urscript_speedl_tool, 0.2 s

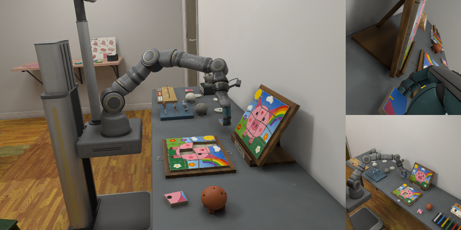R 187 377 969, 2 100 0, -7 0 -100, 38, tips 13 10 104, 20 60 105, 6 61 105. Base. Camera 420, -2 33 94, 100 5 0

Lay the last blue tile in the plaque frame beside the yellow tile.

speedl(in_tool([-0.038, 0.091, -0.077, 0.01, 0.00, -1.01]), a=5)
rq_move(182)
set_thumb([0.000, 0.000, 0.000])
set_index([0.000, 0.000, 0.000])
set_middle([0.000, 0.000, 0.000])
set_base([0.000, 0.000, 0.00])
